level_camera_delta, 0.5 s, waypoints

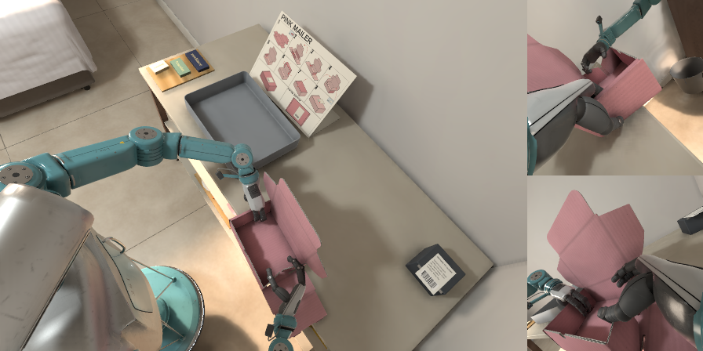R 131 886 143, -43 17 88, 88 -14 46, 56, tips 15 11 124, 21 82 126, 4 82 125. L 51 946 333, 8 99 -12, -47 14 87, 12, tips 15 -42 122, 21 -69 124, 4 -70 124. Base. Camera 1767, 8 89 45, 100 -9 0

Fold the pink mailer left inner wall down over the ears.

R500505500500500500499t493500499i501501500m500500499 L499500500493501496488t503478491i499516496m500508498 B500500500
